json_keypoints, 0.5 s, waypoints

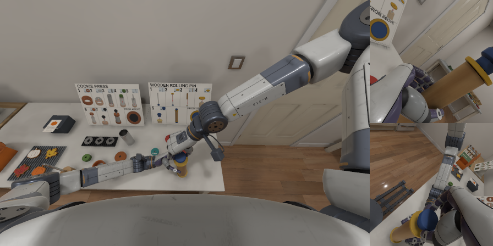R 297 18 298, -3 0 -100, -23 97 1, 25, tips 13 18 124, 15 71 125, 6 45 63, -10 43 56, -22 42 50. L 306 11 160, -51 -86 -4, -86 51 -2, 40, tips 15 -14 125, 21 -68 125, 5 -70 124, -12 -71 121, -27 -68 109. Base. Head 0 54. Camera 122 -4 767, 58 0 -81, 0 -100 0
{"right": {"points": [299.8, 17.3, 418.3, 301.8, -4.2, 298.1, 291.6, 39.8, 298.6], "thumb": [13.2, 17.8, 124.4], "index": [14.7, 71.1, 125.1], "middle": [6.4, 44.7, 62.9], "ring": [-9.8, 43.0, 56.2], "little": [-21.7, 42.1, 50.5]}, "left": {"points": [366.9, 113.9, 164.8, 280.1, 26.0, 159.6, 331.8, -4.6, 160.7], "thumb": [15.2, -13.9, 124.5], "index": [21.4, -68.5, 125.3], "middle": [5.0, -69.5, 124.3], "ring": [-11.6, -70.8, 121.2], "little": [-27.4, -68.1, 108.9]}, "base": [0.0, 0.0, 0.000], "head": [-0.002, 0.949]}

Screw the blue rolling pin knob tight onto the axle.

{"right": {"points": [304.4, 16.4, 417.7, 303.3, 0.8, 297.8, 302.5, 30.0, 297.6], "thumb": [18.8, 36.5, 121.3], "index": [16.6, 57.9, 122.0], "middle": [6.4, 44.2, 63.5], "ring": [-10.0, 42.8, 56.0], "little": [-21.2, 41.7, 51.2]}, "left": {"points": [369.7, 115.8, 161.9, 290.0, 23.5, 156.5, 329.1, 0.7, 157.1], "thumb": [13.7, -48.5, 116.4], "index": [20.5, -55.6, 121.9], "middle": [4.0, -64.3, 122.3], "ring": [-11.5, -67.5, 119.8], "little": [-27.8, -66.8, 108.8]}, "base": [0.1, -0.1, 0.000]}
